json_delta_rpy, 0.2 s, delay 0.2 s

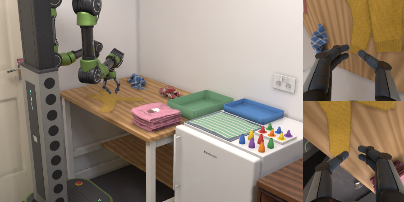R 354 -19 120, 20 -3 -98, 83 -53 18, 22, tips 0 -20 145, 12 19 147, -12 19 147. L 452 267 126, 48 -1 -88, -86 18 -47, 22, tips 0 20 145, 12 -19 147, -12 -19 147. Base. Camera -1068 -2205 956, 59 74 -33, 78 -62 0

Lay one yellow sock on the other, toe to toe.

{"right": {"position": {"x": -23.7, "y": -1.6, "z": -17.6}, "rotation": {"roll": -0.9, "pitch": 1.8, "yaw": 5.5}, "grip": 0.17}, "left": {"position": {"x": -33.1, "y": 5.1, "z": -20.2}, "rotation": {"roll": 0.7, "pitch": 6.9, "yaw": -9.8}}}
